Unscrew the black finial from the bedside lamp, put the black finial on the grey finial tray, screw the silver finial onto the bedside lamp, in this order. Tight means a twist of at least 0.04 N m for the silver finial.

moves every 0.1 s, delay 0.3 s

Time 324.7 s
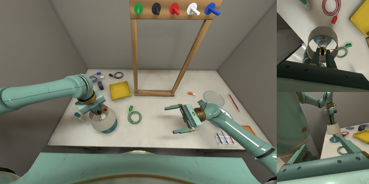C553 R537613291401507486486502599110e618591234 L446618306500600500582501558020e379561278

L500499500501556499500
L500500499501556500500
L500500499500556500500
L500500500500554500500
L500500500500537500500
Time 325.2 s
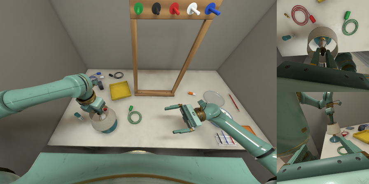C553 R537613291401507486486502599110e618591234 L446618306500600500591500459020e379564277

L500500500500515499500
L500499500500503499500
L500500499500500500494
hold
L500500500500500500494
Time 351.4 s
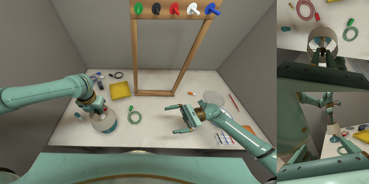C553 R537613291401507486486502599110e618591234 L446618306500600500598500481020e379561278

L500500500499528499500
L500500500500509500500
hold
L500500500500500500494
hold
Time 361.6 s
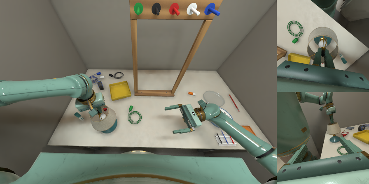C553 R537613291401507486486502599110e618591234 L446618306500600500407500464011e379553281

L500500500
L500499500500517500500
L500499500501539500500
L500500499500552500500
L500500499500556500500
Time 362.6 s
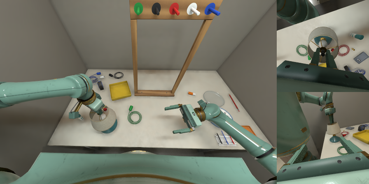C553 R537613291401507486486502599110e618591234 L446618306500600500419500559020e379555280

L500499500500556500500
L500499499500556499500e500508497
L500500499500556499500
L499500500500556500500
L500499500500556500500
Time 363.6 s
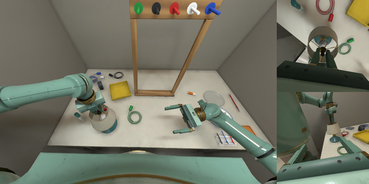C553 R537613291401507486486502599110e618591234 L446618305500600500591500542020e379560278

L500499500500556500500
L500499500500556499500
L500500499500555499500
L500500499500539500500
L500500500500517500500
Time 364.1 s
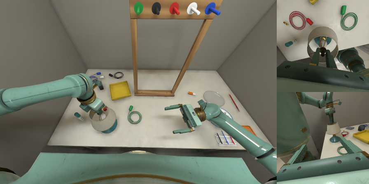C553 R537613291401507486486502599110e618591234 L446618306500600500582500443020e379562278

hold
L500500500500500500494
hold
L500499499500500500495
hold
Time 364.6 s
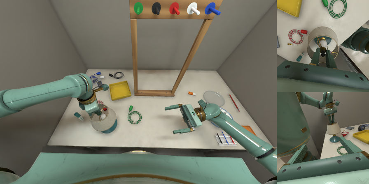C553 R537613291401507486486502599110e618591234 L446618306500600500548500412020e380563277

L500499500500500500496
hold
L500499500500499500500
L500499500500483500500
L500500500500461500500
L500500500500448500500
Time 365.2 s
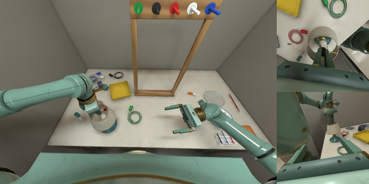C553 R537613291401507486486502599110e618591234 L446618306500600500548500412011e380563277

L500500500500445501500
L500500499500444501500
L500500499500444501500
L500500499500444500500
L500500499500444500500
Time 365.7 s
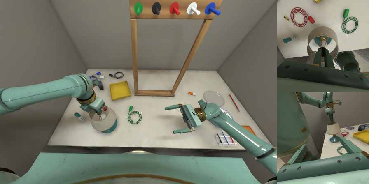C553 R537613291401507486486502599110e618591234 L446618306500600500596500472011e379561278

L500500499500444501500
L500500499500444501500
L500500500500444501500
L501500500499444500500
L501500500500444500500
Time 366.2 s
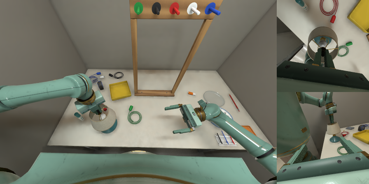C553 R537613291401507486486502599110e618591234 L446618306500600501573500568011e379559278

L500500500500444500500
L500500500500444500500
L500500500500444501500
L500500500499444501500
L500500500500444500500
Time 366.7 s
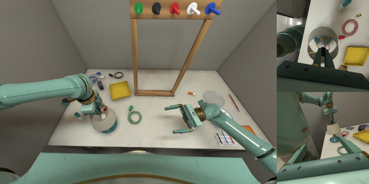C553 R537613291401507486486502599110e618591234 L446618305500600500478500598011e379556279

L500500501500444500500
L500500501500444500500
L500500501500444500500
L500500501500444501500
L499500501500460501500
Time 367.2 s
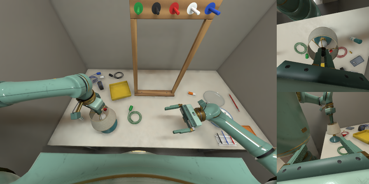C553 R537613291401507486486502599110e618591234 L446618306500600500405500530011e379554280

L499501500500483500500
hold
hold
L499500501500500500510
L499500501500500500509
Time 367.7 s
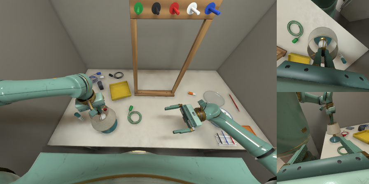C553 R537613291401507486486502599110e618591234 L446618305500600500407500464011e379552281

hold
hold
L501500499500507500500
L500500499500528500500
L500500500501547500500
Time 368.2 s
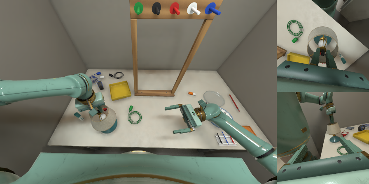C553 R537613291401507486486502599110e618591234 L446618306500600500407500464020e379552281

L500499500500555499500
L500499499500556499500
L500500500500556500500e499507497
L500500500500556500500
L500500500500556500500
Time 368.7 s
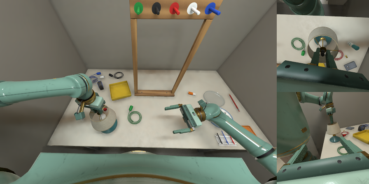C553 R537613291401507486486502599110e618591234 L446618306500600500405500531020e379554280

L500500500501556499500
L500499499500556499500
L500499499500556500500
L500500500500556500500
L500500500500556499500
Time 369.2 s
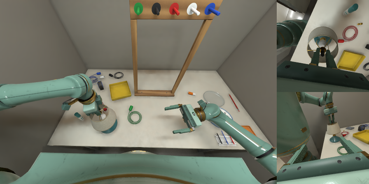C553 R537613291401507486486502599110e618591234 L446618306500600500479500598020e379557279

L500499500500556499500
L500499499501556500500
L500500499501556500500
L500500500500556499500
L500499500500556499500
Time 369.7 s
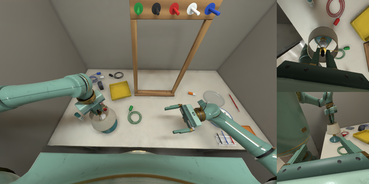C553 R537613291401507486486502599110e618591234 L446618306500600500574500568020e379559279

L500500500500556500500
L500500500500556500500
L500499500500556499500
L500499499500556499500
L500500500501549499500
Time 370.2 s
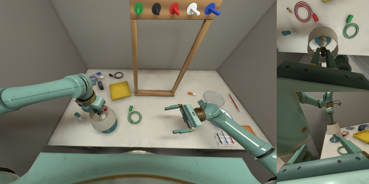C553 R537613291401507486486502599110e618591234 L446618306499600500596501470020e379561278

L500500500500528500500
L500500500500510500500
hold
L500500499500499500494
L500499499500499500500
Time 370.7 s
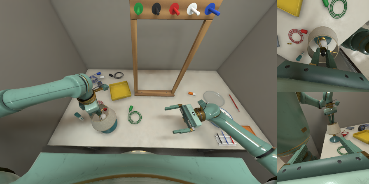C553 R537613291401507486486502599110e618591234 L446618306500600500548500412020e379563277

L500499500500500500495
hold
L500500500500500500496
hold
L500500500500494500500
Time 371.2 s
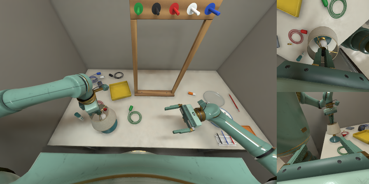C553 R537613291401507486486502599110e618591234 L446618306500600500548500412011e379563277

L500500500500477500504
L500500500500461500500
L500500500500454501500
L500499500500453501500
L500499500500453500500
L500499500500453500500
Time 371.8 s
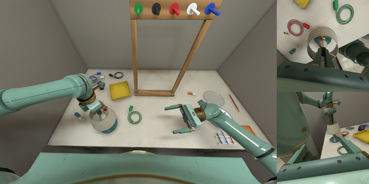C553 R537613291401507486486502599110e618591234 L446618306500600500578500438011e379562277

L500499500500454501500
L500499500500454501500
L500499500500453500500
L500499500500459500500
L500500500500476500500
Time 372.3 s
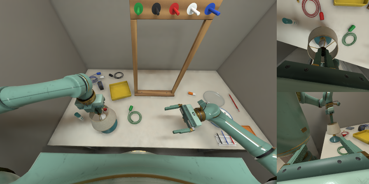C553 R537613291401507486486502599110e618591234 L446618306500600500598500519011e379560278

L500500500
hold
hold
L500499500
L500498500
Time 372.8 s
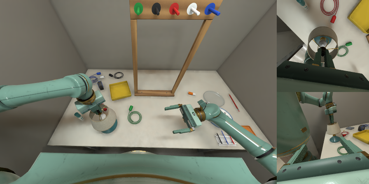C553 R537613291401507486486502599110e618591234 L446618306500600500579500562011e379559279

L500496500
L500495500
L500496500
hold
L500499499
hold
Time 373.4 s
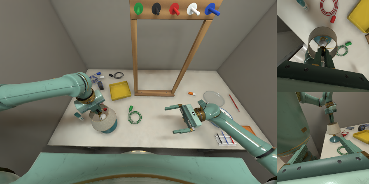C553 R537613291401507486486502599110e618591234 L446616306500600500579500562011e379558279

hold
L491493508501500502500
L481487517503500503500
L470491527506500505500
L463500534509500507500
L459507537511500508500
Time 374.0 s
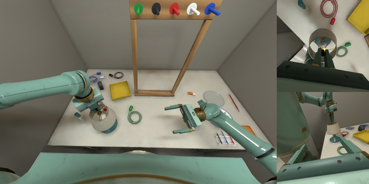C553 R537613291401507486486502599110e618591234 L443614308498600501579500561011e378557279

L459512538512500508500
L459516538512500509500
L460518537511500509500
L461519536512500509500
L461521535512500508500
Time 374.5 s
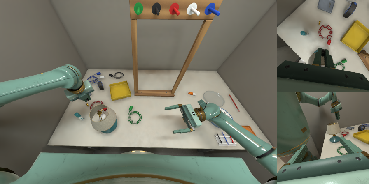C553 R537613291401507486486502599110e618591234 L423616326486597518579500562011e374555273

L462523535512500508500
L463523535512501509500
L464525534512501509500
L464527532512501509500
L466529531512501509500
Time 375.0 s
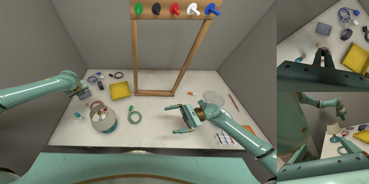C553 R537613291401507486486502599110e618591234 L402627346471589536578500562011e374560271

L467530530512500508500
L470533528512500508500
L473535525511501508500
L480534519508501507500
L487530513506501504500
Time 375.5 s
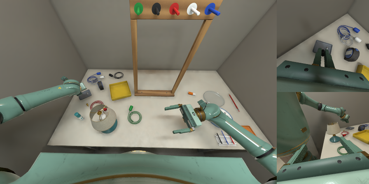C553 R537613291401507486486502599110e618591234 L383642363458574552578500563011e380568274

L494522507504501502500
L498516502
L500508500
hold
hold
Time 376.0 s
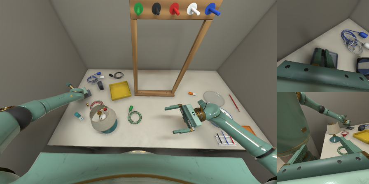C553 R537613291401507486486502599110e618591234 L375658370453564560579500562011e391579279

hold
L500502500
L501505500
L501506500
L501506499
L500505499
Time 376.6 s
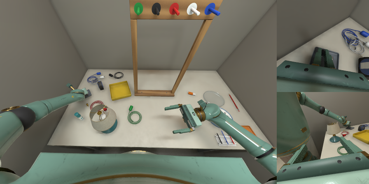C553 R537613291401507486486502599110e618591234 L375660371453564560579500561011e393581280

L501505500
L500505500
L500505500
L500505499
L500505499
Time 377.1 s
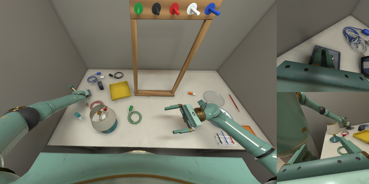C553 R537613291401507486486502599110e618591234 L375663371453564560579500561011e395583281

L500505500
L500500500
hold
hold
hold
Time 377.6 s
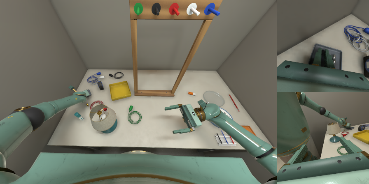C553 R537613291401507486486502599110e618591235 L375665371453564561579500562011e397584282

hold
hold
L500499500500500500510
L500499500500500500509
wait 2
L500500500
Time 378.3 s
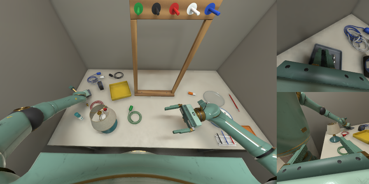C553 R537613291401507486486502599110e618591234 L375665370453564560579500561011e397584281

L500499500
L500496500
L501491499
L503486497500500500504
L512486497
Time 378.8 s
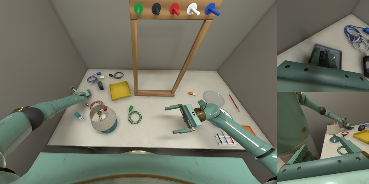C553 R537613291401507486486502599110e618591234 L375665370453564560579500561020e397584281

L523489498500499500504
L528494499
L527499501
L518501501
L509500500
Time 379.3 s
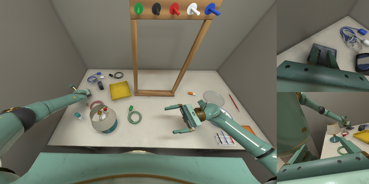C553 R537613291401507486486502599110e618591234 L380659370453564560579500562028e393582279

hold
hold
L499500500500500500494
L499500501
L498501503500499500500
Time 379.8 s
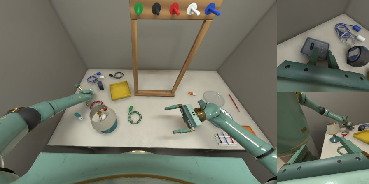C553 R537613291401507486486502599110e618591234 L389659370452564560578500562028e395583280

L497502503500498500497
L497502504
L497502504500498500500
L497502503
L497502503500498500500
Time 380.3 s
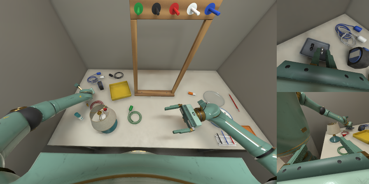C553 R537613291401507486486502599110e618591234 L387659371451564559577500563019e396583281

L497502503500498500500
L497502503
L497502502
L499503502
L498503502
